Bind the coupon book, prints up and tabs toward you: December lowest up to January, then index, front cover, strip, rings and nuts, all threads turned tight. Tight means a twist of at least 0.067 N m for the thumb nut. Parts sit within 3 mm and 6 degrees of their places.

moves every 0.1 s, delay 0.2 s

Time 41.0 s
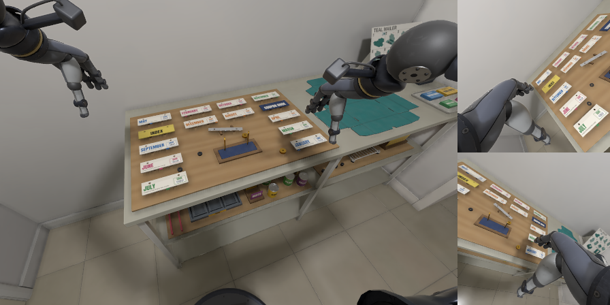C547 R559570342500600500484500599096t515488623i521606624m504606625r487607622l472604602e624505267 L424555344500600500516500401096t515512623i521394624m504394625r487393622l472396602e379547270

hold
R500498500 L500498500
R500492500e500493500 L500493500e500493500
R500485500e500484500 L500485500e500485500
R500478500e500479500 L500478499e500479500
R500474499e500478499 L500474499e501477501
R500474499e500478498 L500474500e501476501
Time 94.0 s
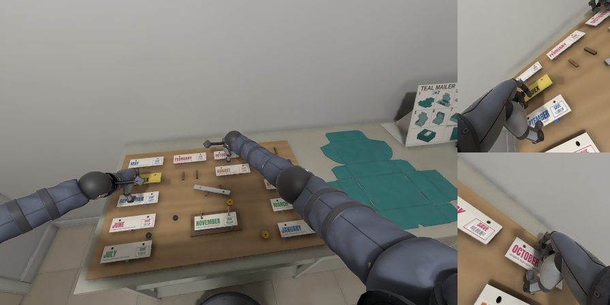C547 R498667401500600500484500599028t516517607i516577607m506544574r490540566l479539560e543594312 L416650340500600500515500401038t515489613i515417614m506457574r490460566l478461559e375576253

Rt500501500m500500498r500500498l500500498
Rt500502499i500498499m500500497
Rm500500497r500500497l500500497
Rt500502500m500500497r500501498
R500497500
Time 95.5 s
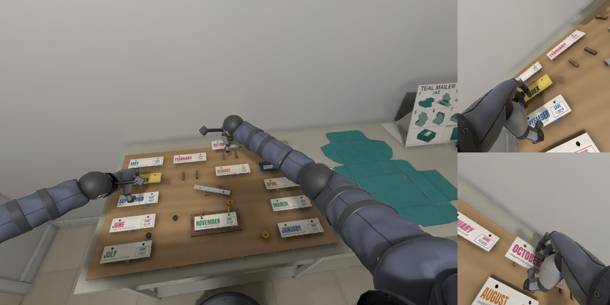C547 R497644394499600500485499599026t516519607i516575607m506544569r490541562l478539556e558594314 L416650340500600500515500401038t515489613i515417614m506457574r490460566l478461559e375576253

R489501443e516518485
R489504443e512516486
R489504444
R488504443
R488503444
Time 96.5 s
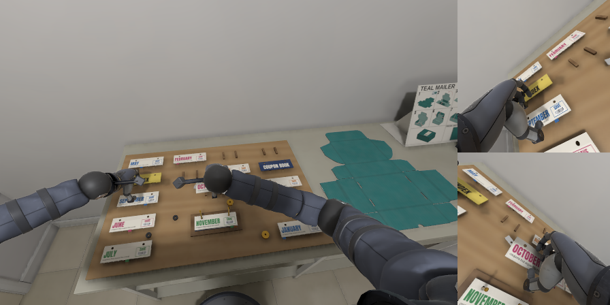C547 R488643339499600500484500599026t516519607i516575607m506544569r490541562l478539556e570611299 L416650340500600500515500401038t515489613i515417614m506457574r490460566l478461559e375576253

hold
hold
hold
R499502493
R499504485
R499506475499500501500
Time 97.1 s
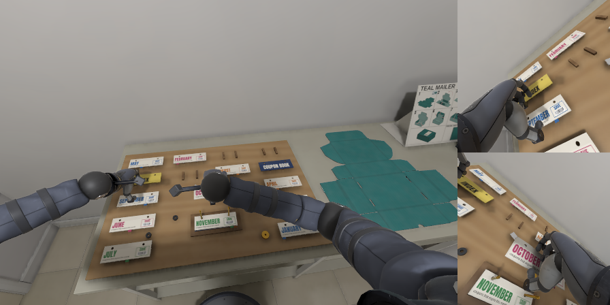C547 R487644335500600500484500599026t516519607i516575607m506544569r490541562l478539556e570613297 L416650340500600500515500401038t515489613i515417614m506457574r490460566l478461559e375576253

R499507469
R499508468499500501500
R499508471499500501500e503507490
R500510482499500501500
R501510493 L500500500
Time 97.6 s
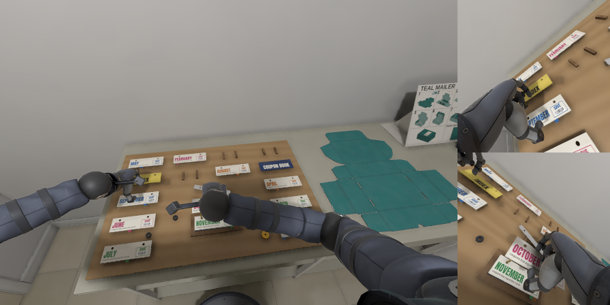C547 R487647321498600498484501599026t516519607i516575607m506544569r490541562l478539556e571618291 L416650340500600500515500401038t515489613i515417614m506457574r490460566l478461559e375576253

R501508499
R501505500
R500504500
R500503500
R500503500
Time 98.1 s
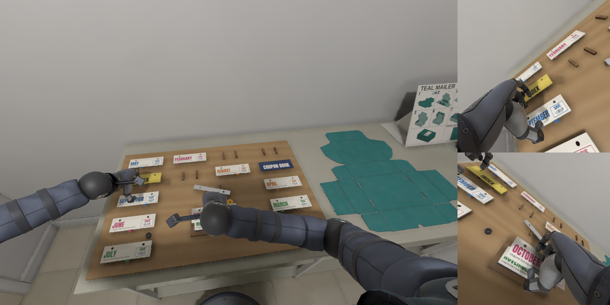C547 R487651318497600498484502599026t516519607i516575607m506544569r490541562l478539556e572619290 L416650340500600500515500401038t515489613i515417614m506457574r490460566l478461559e375576253

R500503500
R500504500
R500504500
R500503500
hold
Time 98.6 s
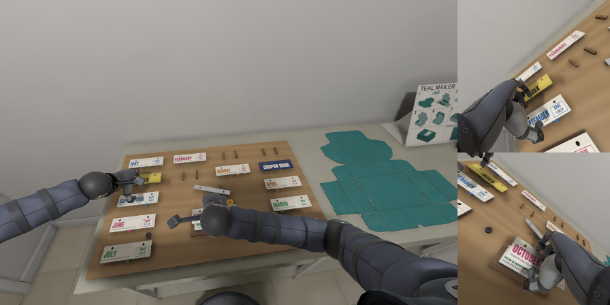C547 R487653318497600498484502599026t516519607i516575607m506544569r490541562l478539556e572619289 L416650340500600500515500401038t515489613i515417614m506457574r490460566l478461559e375576253

hold
hold
R501505500
R501512500
R500518500
R500521500500500501500r500500499
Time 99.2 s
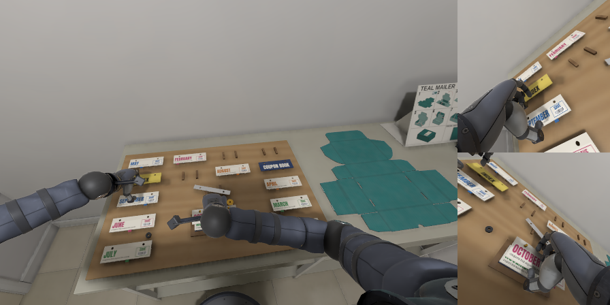C547 R487655318497600498484502599026t516519607i516575607m506544569r490541562l478539556e573619288 L416650340500600500515500401038t515489613i515417614m506457574r490460566l478461559e375576253

R500519500t500501500i500499500r500500499
R501514500t500499500i500501500r500500501
R500507499t499498500i500502500r500500501
Rt499496502i499504501
Rt499495504i499504504
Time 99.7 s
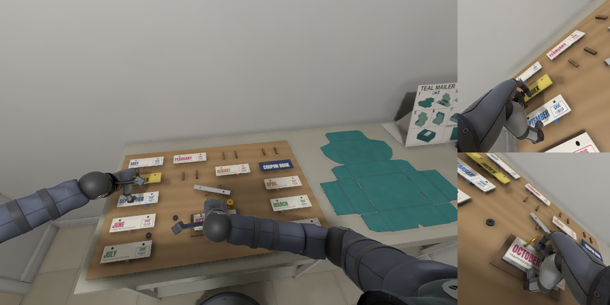C547 R487664318497600498484502599026t516518607i516576608m506544569r491541562l478539556e573621286 L416650340500600500515500401038t515489613i515417614m506457574r490460566l478461559e375576253

Rt499495505i499505506m500500502r500500501l500500502
Rm500500503r500500502
Rt500498502m500500504
Rr499500502l501500502
Rm500500502
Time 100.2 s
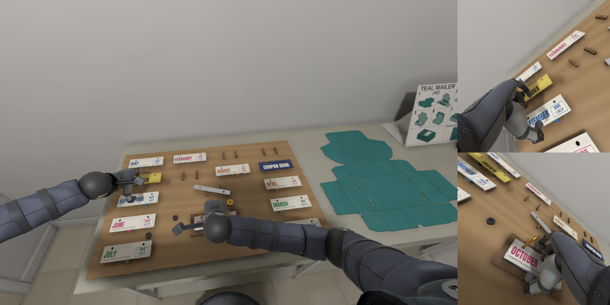C547 R487664318497600498484502599036t515512612i515582613m506543571r491541563l478539558e573621285 L416650340500600500515500401038t515489613i515417614m506457574r490460566l478461559e375576253

hold
Rr500499501
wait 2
R500492500e500497505 L500505500
R500482500e500496508 L500512500
R500470500e498495510 L501519499
R501461501e497493511 L501523499
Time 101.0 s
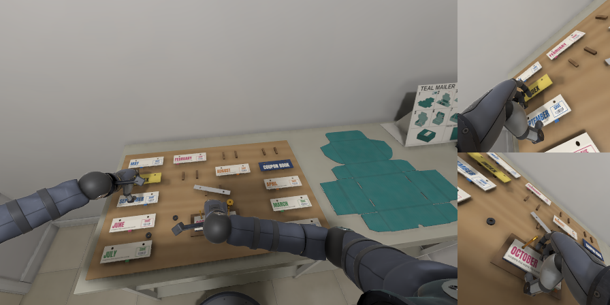C547 R487662318496600498484501599037t515511613i515582614m506543574r490540566l479539560e573620287 L416652340500600500515500401038t515489613i515417614m506457574r490460566l478461559e375577253

R507456507e500490514 L500525500
R515458516e507487516 L500524499
R527473527e520485513 L501519500
R536489537500500499500e531484508 L500513500t501496495i501504494
R540498541e536483504 L501508500t501495493i501505493
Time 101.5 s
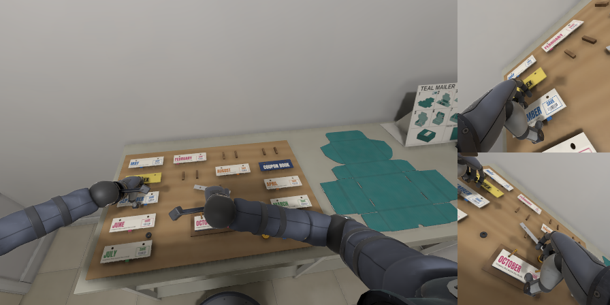C547 R491641322496600498484501599037t515511613i515582614m506543574r490540566l479539560e577614294 L416664340500600500515499401038t515489613i515417614m506457574r490460566l478461559e378582255

R541499542 L500505500t501495494i501505494
R540499541501500500500 L500504500t500497497i500504498
R540499541501500499500 L500504500t500496499i500504500
R540500541 Lt500498500i500502500m500500499r500500499
R540500541 Lm500500497r500500498l501500498
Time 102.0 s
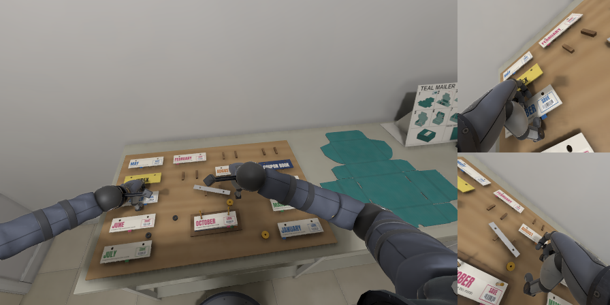C547 R509640342497600498484501599037t515511613i515582614m506543574r490540566l479539560e591607295 L416668340500600500515500401029t516483607i516423607m506457574r490460566l478461559e378584255

R540499541501501499500e520483502 L500500500t500498500i500502500r500500497
R540498541e517483503 Lm500500497l501500498
R539499541e513485503 Lm500500498r500500498l500499498
R538499540501500500500 Lt500498499
R535499536 Li500502499m500500499
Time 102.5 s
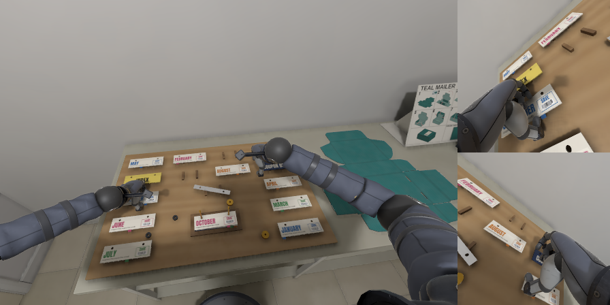C547 R530640365499600499485501599037t515511613i515582614m506543574r490540566l479539560e602598296 L416668340500600500515500401026t516482607i516425608m506457571r490460563l479461557e379584255

R530499530501500499500
R522500522
R515499515
R507500508
R502499503
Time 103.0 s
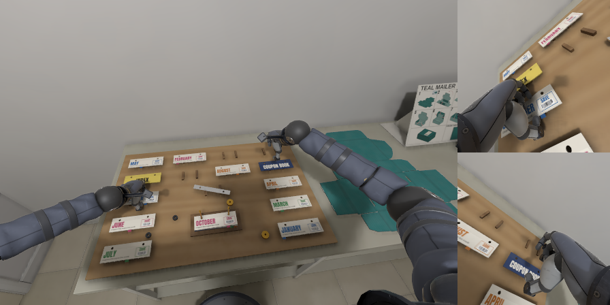C547 R547640383500600500485500599037t515511613i515582614m506543574r490540566l479539560e605593298 L416668340500600500515500401025t516481606i516425608m506457569r490460562l479460556e379584255

hold
hold
L500497500
L500494500
L500489500
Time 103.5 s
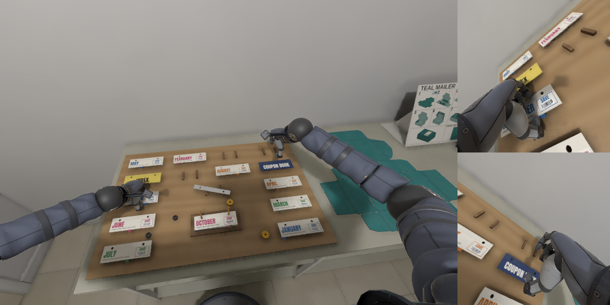C547 R549639385500600500485500599037t515511613i515582614m506543574r490540566l479539560e605593299 L416668340500600500515500401025t516481606i516425608m506457569r490460562l479460556e379584255

L500483499
L500473499
L501465499e492482498
L507458499e492481498
L517456496e495484501
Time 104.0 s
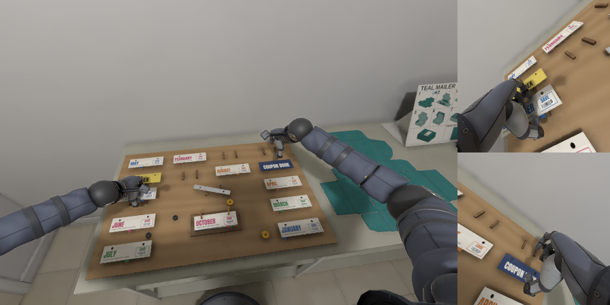C547 R549639385500600500485500599037t515511613i515582614m506543574r490540566l479539560e605593299 L416656340500600500515500401025t516481606i516425608m506457569r490460562l479460556e376579254

L531466493e501494507
L544480491e508504516
L551493490e514511522
L553499489
L553502489500499500500
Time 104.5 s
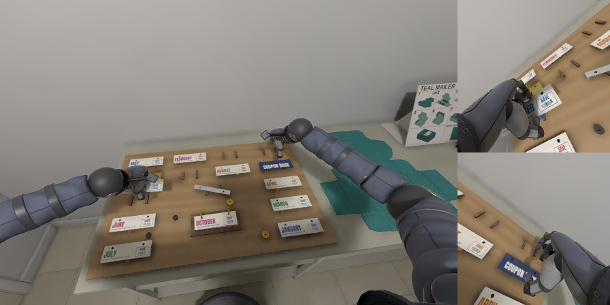C547 R549639385500600500485500599037t515511613i515582614m506543574r490540566l479539560e605593299 L434642336500600500515500401025t516481606i516425608m506457569r490460562l479460556e377577259

L553503488
L552503488
L551502489e531517527
L545502490
L538502492
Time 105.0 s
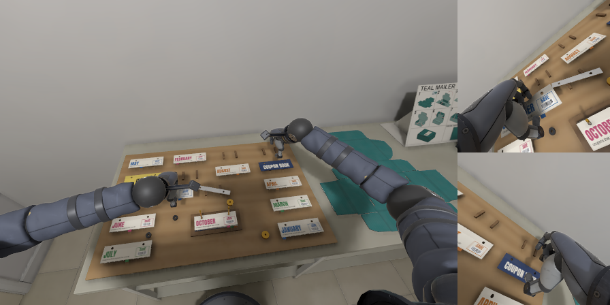C547 R549639385500600500485500599037t515511613i515582614m506543574r490540566l479539560e605593299 L462643331500600500516500401025t516481606i516425608m506457569r490460562l479460556e391588273

L528502494
L519501496
L509500498
hold
hold
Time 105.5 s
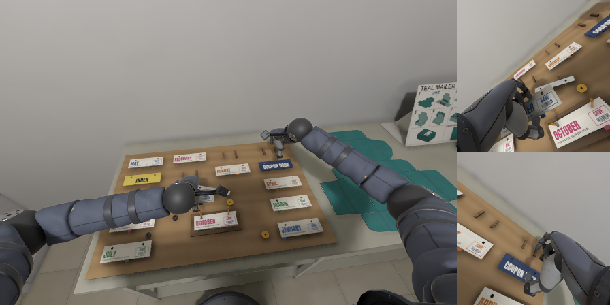C547 R549639385500600500485500599037t515511613i515582614m506543574r490540566l479539560e605593299 L475644328500600500516500401025t516481606i516425608m506457569r490460562l479460556e401593279

L505501497
L511502493500500499500
L518504490500500498500
L522506487501500498500e515509504
L527507485501500498500e519511505
L530507484501501498500e522513504
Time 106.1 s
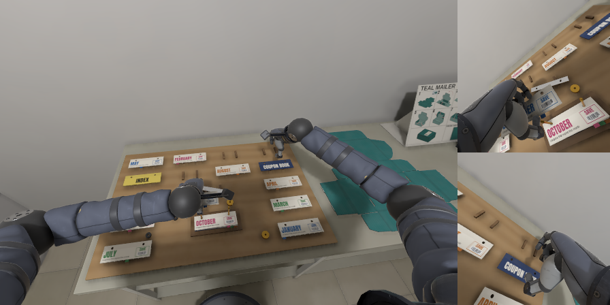C547 R549639385500600500485500599037t515511613i515582614m506543574r490540566l479539560e605593299 L481645326502600500516500401025t516481606i516425608m506457569r490460562l479460556e406596281

L528508485501501498500e521513503
L522507488501500498500
L512508494
L504509499
L500507501
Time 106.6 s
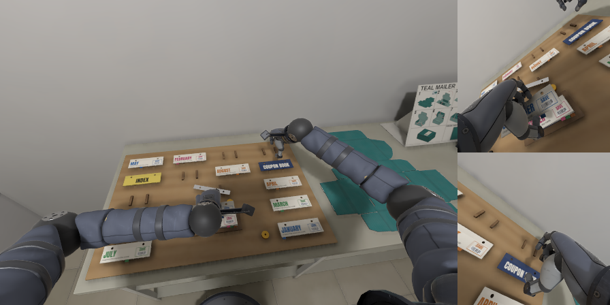C547 R549639385500600500485500599037t515511613i515582614m506543574r490540566l479539560e604593299 L494649319505600502515501401025t516481606i516425608m506457569r490460562l479460556e415602282

L500504501
L500503501
L500503500
L500503500
L499504500
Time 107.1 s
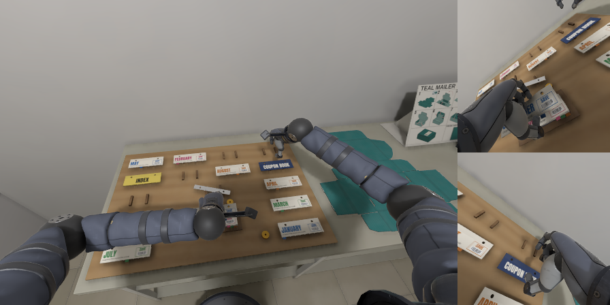C547 R549639385500600500485500599037t515511613i515582614m506543574r490540566l479539560e605593299 L495652319505600502515501401025t516481606i516425608m506457569r490460562l479460556e416603281

L500504500
L500504499
hold
L500501500
hold
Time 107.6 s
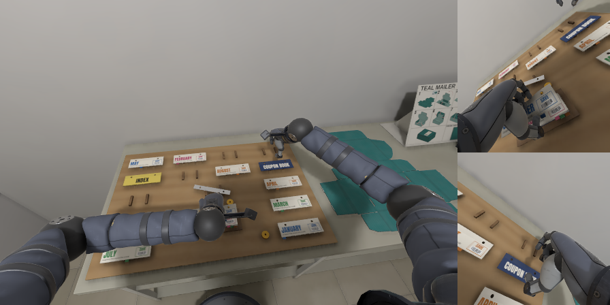C547 R549639385500600500485500599037t515511613i515582614m506543574r490540566l479539560e605593299 L495654319505600502515501401025t516481606i516425607m506457569r490460562l479460556e416604281

hold
L500505500
L500510500500500499500
L500516499
L499518499t500499500e500503496
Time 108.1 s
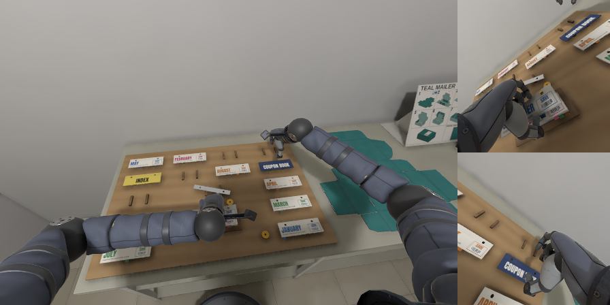C547 R549639385500600500485500599037t515511613i515582614m506543574r490540566l479539560e605593299 L495656319506600502515501401025t516481606i516425607m506457569r490460562l479460556e416604280

L500516500t500499500i500501500
L500511501t500501500i500499500
L500507499t500502500i500498500
Lt499504502i499497501
Lt499504503i499496504
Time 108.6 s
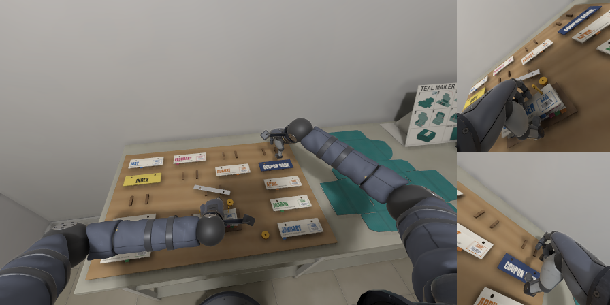C547 R549640385500600500485500599037t515511613i515582614m506543574r490540566l479539560e605593299 L495663319506600502515501401027t516482607i516423608m506457569r490460562l479460556e416606278

Lt499506506i499495506m500500502r500500502l500500501
Lm500500503l500501502
Lm500500504r500500502l500501503
Lr500500502
Lr500500502
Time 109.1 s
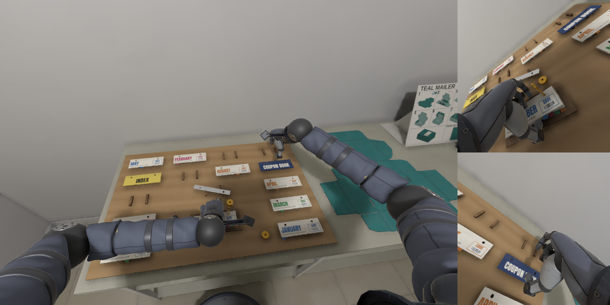C547 R549640385500600500485500599037t515511613i515582614m506543574r490540566l479539560e605593299 L495663319506600502515501401037t515489613i515418614m506457573r490460564l478461558e416606278

Lm500500501
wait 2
R492502499 L500492500
R483504497 L500483500
R472506496 L499472500
R463508495 L498465499e496488510
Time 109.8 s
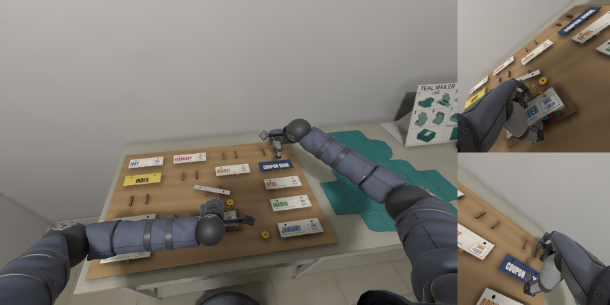C547 R545641384500600500485500599037t515511613i515582614m506543574r490540566l479539560e603594299 L495660319506600502515501401037t515489613i515418614m506457574r490460566l478461559e416605279

R455510494 L490460497e489484509
R449512493 L480462494e481483503
R446512493 L466478488499500501500e468486490
R447511492 L454496483e458488478
R453509493 L449505481499500501500e453487469
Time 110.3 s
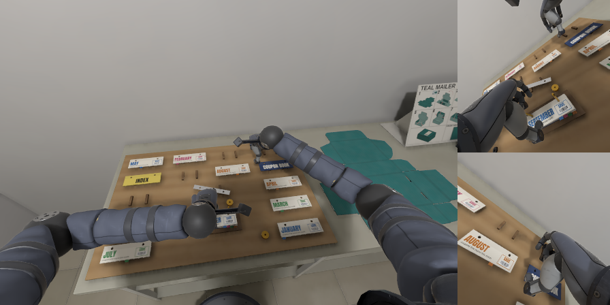C547 R521646380500600500485500599037t515511613i515582614m506543574r490540566l479539560e587600304 L487642316506600502515501401037t515489613i515418614m506457574r490460566l478461559e407598280

R460509494 L449507482500500501500e454484465
R471507496 L449507482500500502500e456481462
R481505497 L449508481499500502500e458478458
R491502499 L450507482e461474456
L450507482499500501500e465471454
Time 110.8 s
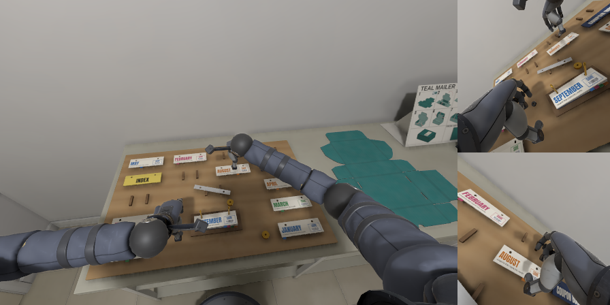C547 R503650378500600500485500599037t515511613i515582614m506543574r490540566l479539560e573603306 L460646306503600501515501401037t515489613i515418614m506457574r490460566l478461559e384589260

L450507482500500502500e470470453
L451507482e476468454
L456506484500500501500
L463505487499500501500
L473504491
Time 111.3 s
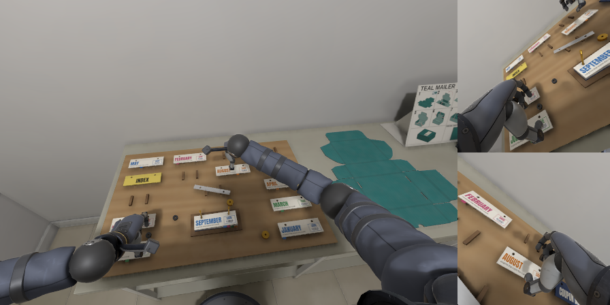C547 R502650378500600500485500599037t515511613i515582614m506543574r490540566l479539560e572603306 L434649296501600501515501401037t515489613i515418614m506457574r490460566l478461559e369573236

R500500500 L482502494
L490501497
hold
hold
hold
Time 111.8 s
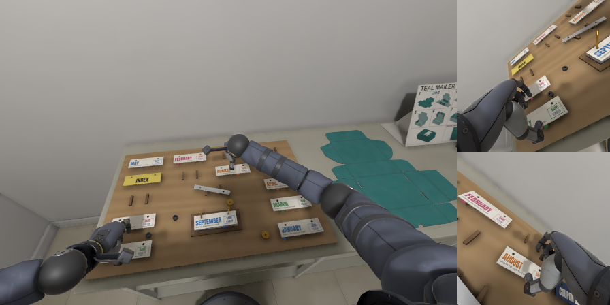C547 R502650377500600500485500599037t515511613i515582614m506543574r490540566l479539560e572603306 L425650293501600500515500401037t515489613i515418614m506457574r490460566l478461559e367567228

R500505500
R500511500
R500519499
R500524500
R500525500
R500523500
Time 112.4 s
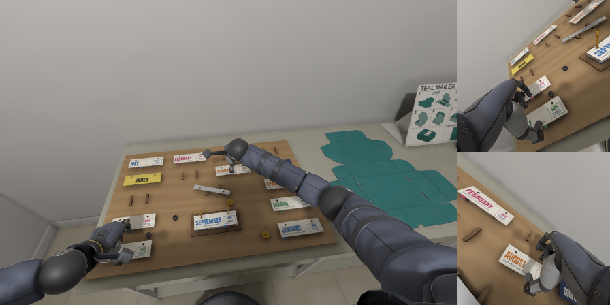C547 R502657377500600500485500599037t515511613i515582614m506543574r490540566l479539560e571606305 L425650293501600500515500401037t515489613i515418614m506457574r490460566l478461559e367567228

R500519499e497502498
R500513499t501504495i501496494
R500508500t501505494i501495494
R500506500t501505495i501496495
R500504500t500504498i500496499
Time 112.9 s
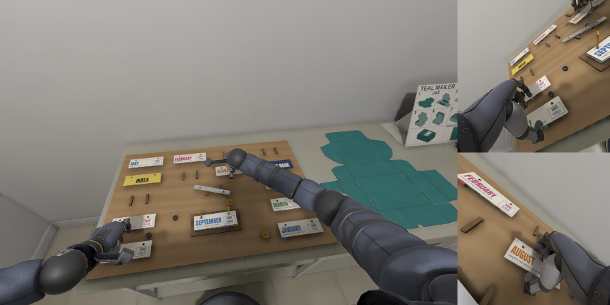C547 R502667377500600500485500599031t516514609i516579609m506543574r490540566l479539560e569607303 L425650293501600500515500401037t515489613i515418614m506457574r490460566l478461559e367567228

R500503500t500504500i500498500
R500502500t500502500m500500499r500500499l500500499
Ri500499499m500500497r500500498l500500498
Rt500502499i500497499r500500497l500500497
Rm500500497
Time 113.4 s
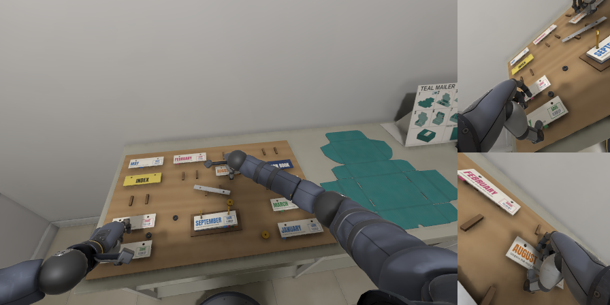C547 R502668377500600500485500599027t516518607i516576608m506544573r490540565l479539559e569608303 L425650293501600500515500401037t515489613i515418614m506457574r490460566l478461559e367567228

Rm500500498r500501498
R500498500l500501499
R500494500m500500499r500501499
R500489500
R501484500
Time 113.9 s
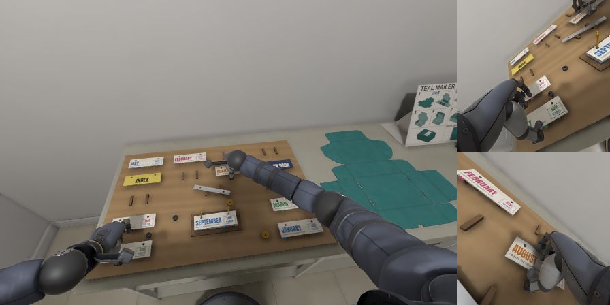C547 R502667377500600500485500599026t516519606i516575607m506544570r490541562l478540556e569608303 L425650293501600500515500401037t515489613i515418614m506457574r490460566l478461559e367567228

R501475500
R500467499
R498460495
R495458488
R490465475e507495503
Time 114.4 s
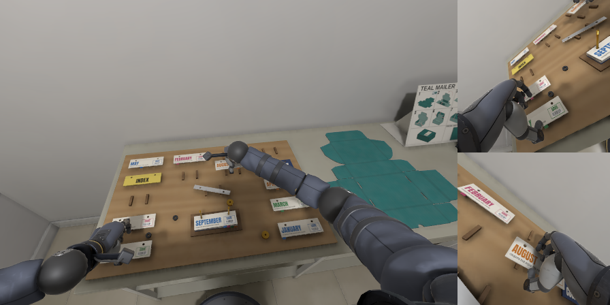C547 R502653376500600500485500599025t516519606i516575607m506544569r490541562l478540556e572605305 L425650293501600500515500401037t515489613i515418614m506457574r490460566l478461559e367567228

R486477463e505501499
R483490455e501508493
R481499453e497512490
R481503453
R482504454
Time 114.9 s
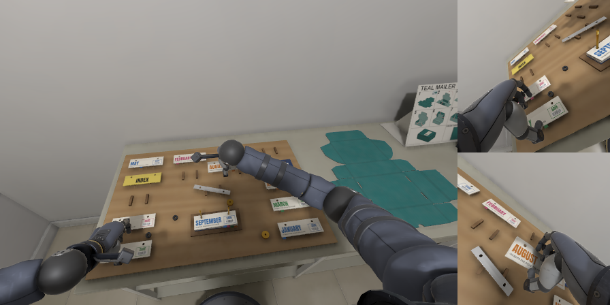C547 R495642357500600501485499599025t516519606i516575607m506544569r490541562l478540556e574606304 L425650293501600500515500401037t515489613i515418614m506457574r490460566l478461559e367567228

R484503460500499500500
R487502467
R491502475
R494502483
R496501492
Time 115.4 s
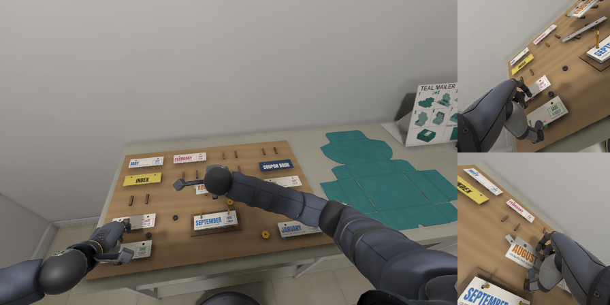C547 R488643339500600501484499599025t516519606i516575607m506544569r490541562l478540556e571611299 L425650293501600500515500401037t515489613i515418614m506457574r490460566l478461559e367567228

hold
R500500500499500500500
hold
hold
R500501493
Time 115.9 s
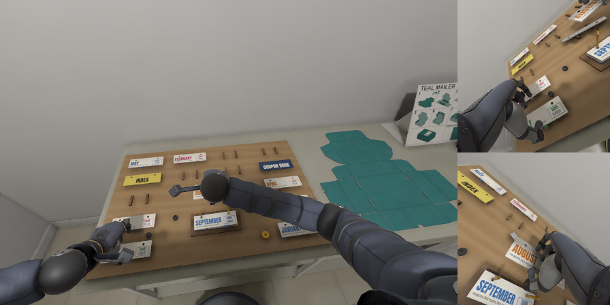C547 R487644335500600500484500599025t516519606i516575607m506544569r490541562l478540556e569613297 L425650293501600500515500401037t515489613i515418614m506457574r490460566l478461559e367567228

R500503485
R500506475500500501500e504506492
R500508469499500502500e505508489
R499508468e503509487
R499509471499500501500e502509487
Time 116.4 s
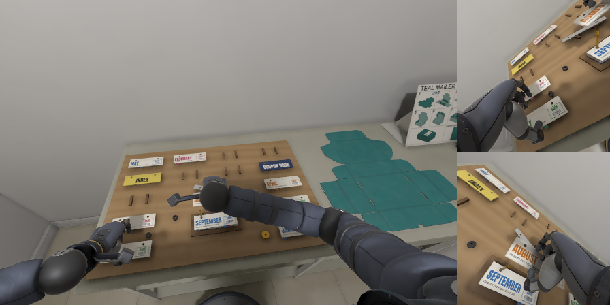C547 R487646326498600500484500599025t516519606i516575607m506544569r490541562l478540556e571615294 L425650293501600500515500401037t515489613i515418614m506457574r490460566l478461559e367567228

R500510481
R501511492
R501508499
R501505501
R500503501
